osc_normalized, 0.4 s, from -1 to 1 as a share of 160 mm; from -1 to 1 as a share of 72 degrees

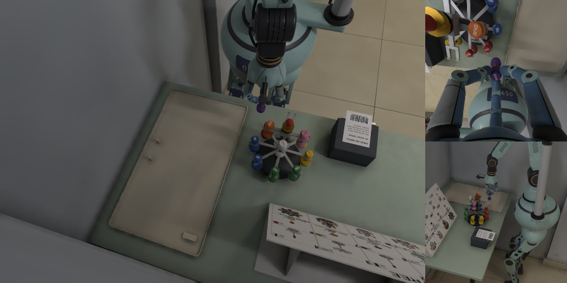R 288 62 993, 1 -1 -100, -37 -93 1, 17, tips 0 -17 146, 14 8 146, -14 8 146. Base. Camera 770 129 1677, -41 -20 -89, -32 95 -7

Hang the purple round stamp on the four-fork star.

[-0.058, 0.467, 0.024, 0.001, 0.002, -0.003, 0.96, 0.000, 0.000, 0.000, 0.000, 0.000, 0.000, 0.000, 0.000, 0.000, 0.000, 0.000, 0.000]
